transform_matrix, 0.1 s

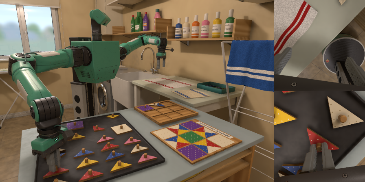R 507 -767 29, -1 0 -100, 17 -99 0, 11. L 406 411 222, 0 0 -100, 0 -100 0, 110. Base. Camera 1021 -1093 439, -48 84 -26, 87 50 -1
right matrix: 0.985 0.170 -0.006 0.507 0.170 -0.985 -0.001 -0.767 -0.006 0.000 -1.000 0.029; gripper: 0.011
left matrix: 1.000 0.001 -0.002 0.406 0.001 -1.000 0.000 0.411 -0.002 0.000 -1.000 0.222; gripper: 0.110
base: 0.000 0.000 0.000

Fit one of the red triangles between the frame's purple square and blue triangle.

right matrix: 0.985 0.170 -0.006 0.507 0.170 -0.985 0.000 -0.767 -0.005 -0.001 -1.000 0.036; gripper: 0.000
left matrix: 1.000 0.001 -0.001 0.406 0.001 -1.000 -0.001 0.410 -0.001 0.001 -1.000 0.222
